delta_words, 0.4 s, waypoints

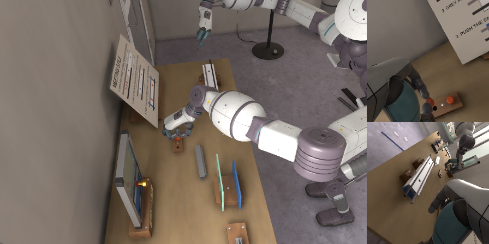R -4 882 1454, -44 90 -2, 2 -1 -100, 47, tips 22 12 153, 22 104 155, 9 55 93. L -115 958 844, -1 100 0, 99 1 15, 2, tips 24 -40 134, 27 -71 136, 9 -55 81. Base. Camera 1024, -7 71 70, 100 10 0

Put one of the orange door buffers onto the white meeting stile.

R right 1 up 1 open 1t500500501i500500500m500500501 L right 38 up 49 away 84 cw 1 close 2t501489495i502511494m500500499 B500500500
